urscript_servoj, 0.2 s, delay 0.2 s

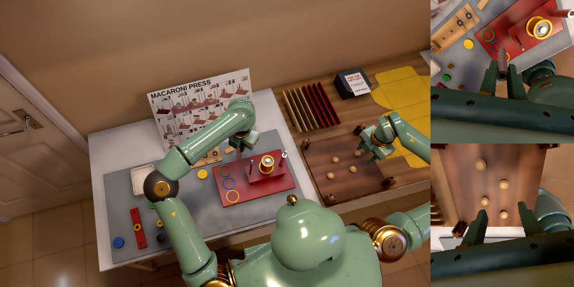R joints 130 86 -108 122 -124 121 -109, 385 -407 182, 0 0 -100, -97 -23 0, 50. L joints 132 17 -98 86 157 -115 60, 487 51 312, 0 1 -100, -73 -69 0, 17. Torso joints 254. Base. Camera 75 193 1240, 43 -6 -90, -26 -96 -5
servoj([2.2764, 1.5060, -1.8928, 2.1297, -2.1693, 2.1137, -1.8969]) # right
rq_move(138) # right
servoj([2.3110, 0.3007, -1.7060, 1.5068, 2.7488, -2.0135, 1.0425]) # left
rq_move(216) # left
set_torso([0.254])
set_base([0.000, 0.000, 0.0000])

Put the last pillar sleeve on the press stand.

servoj([2.2766, 1.5055, -1.8924, 2.1298, -2.1683, 2.1131, -1.8960]) # right
servoj([2.3395, 0.2098, -1.6935, 1.5052, 2.7728, -1.9730, 1.1049]) # left
rq_move(237) # left
set_base([0.000, 0.000, 0.0001])
